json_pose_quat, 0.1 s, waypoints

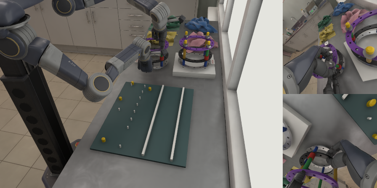R 495 211 52, 12 94 -31, -4 -31 -95, 0, tips 15 39 123, 23 53 125, 6 53 126, -10 43 56, -22 42 51. L 554 236 139, 0 0 -100, 3 -100 0, 35, tips 15 -22 125, 23 -72 126, 6 -72 126, -10 -40 66, -22 -39 59. Base. Camera 548 -823 641, -9 78 -62, 100 8 -4
{"right": {"position": [0.495, 0.211, 0.052], "rotation": [0.587, -0.807, 0.049, -0.037], "gripper": 0.000, "thumb": [0.015, 0.039, 0.123], "index": [0.023, 0.053, 0.125], "middle": [0.006, 0.053, 0.126], "ring": [-0.010, 0.043, 0.056], "little": [-0.022, 0.042, 0.051]}, "left": {"position": [0.554, 0.236, 0.139], "rotation": [0.000, 1.000, 0.013, 0.001], "gripper": 0.035, "thumb": [0.015, -0.022, 0.125], "index": [0.023, -0.072, 0.126], "middle": [0.006, -0.072, 0.126], "ring": [-0.010, -0.040, 0.066], "little": [-0.022, -0.039, 0.059]}, "base": [0.000, 0.000, 0.000]}

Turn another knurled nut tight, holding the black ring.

{"right": {"rotation": [0.585, -0.809, 0.052, -0.038], "thumb": [0.016, 0.064, 0.112], "index": [0.022, 0.045, 0.122], "middle": [0.004, 0.028, 0.107]}, "left": {"position": [0.555, 0.235, 0.140], "rotation": [0.001, 1.000, 0.006, -0.001], "gripper": 0.028, "thumb": [0.015, -0.028, 0.125], "index": [0.023, -0.065, 0.126], "middle": [0.006, -0.067, 0.125], "little": [-0.021, -0.039, 0.059]}}
